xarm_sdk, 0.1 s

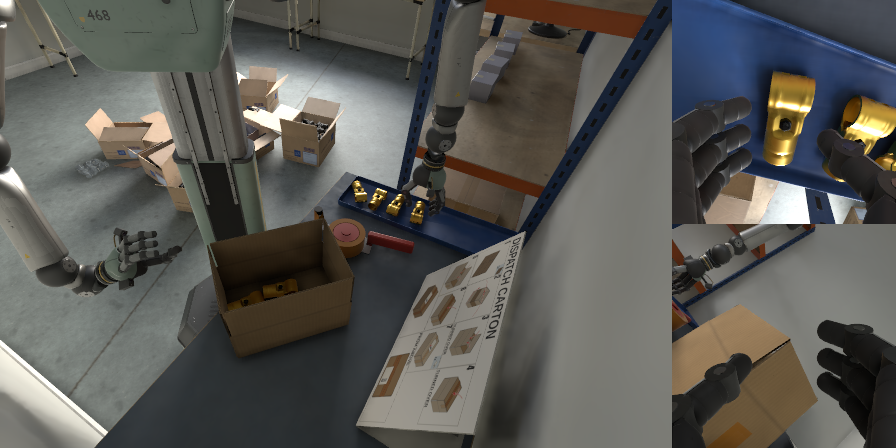R 267 -49 147, -4 89 46, 43 -40 81, 50, tips 0 -34 145, 23 33 146, 0 33 147, -23 33 147. L 42 624 57, 0 -1 -100, -30 -95 1, 51, tips 0 35 145, 23 -33 146, 0 -33 147, -23 -33 147. Base. Camera 809 291 776, -69 7 -72, 6 100 4
right.set_servo_cartesian([267.2, -48.6, 146.6, 60.5, -21.7, -165.8])
right.set_gripper_position(337)
right.move_thumb(0.0, -34.2, 144.7)
right.move_index(23.0, 33.5, 146.4)
right.move_middle(0.0, 33.4, 146.7)
right.move_ring(-23.0, 33.4, 146.5)
left.set_servo_cartesian([41.6, 624.3, 56.7, 179.4, -0.3, -17.7])
left.set_gripper_position(341)
left.move_thumb(0.0, 35.0, 144.8)
left.move_index(23.0, -32.9, 146.2)
left.move_middle(0.0, -33.3, 146.7)
left.move_ring(-23.0, -32.6, 146.9)
base.move(0.0, 0.0, 0.0)

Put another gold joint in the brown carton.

right.set_servo_cartesian([267.7, -48.5, 146.5, 60.5, -21.7, -165.8])
right.set_gripper_position(341)
right.move_thumb(0.0, -34.6, 144.8)
right.move_index(23.0, 33.9, 146.4)
right.move_middle(0.0, 34.0, 146.6)
right.move_ring(-23.0, 33.0, 146.5)
left.set_servo_cartesian([41.8, 623.7, 56.7, 179.5, -0.1, -17.8])
left.set_gripper_position(339)
left.move_thumb(0.0, 34.6, 144.7)
left.move_index(23.0, -32.8, 146.3)
left.move_middle(0.0, -33.5, 146.6)
left.move_ring(-23.0, -32.5, 146.8)
base.move(0.0, 0.1, 0.0)
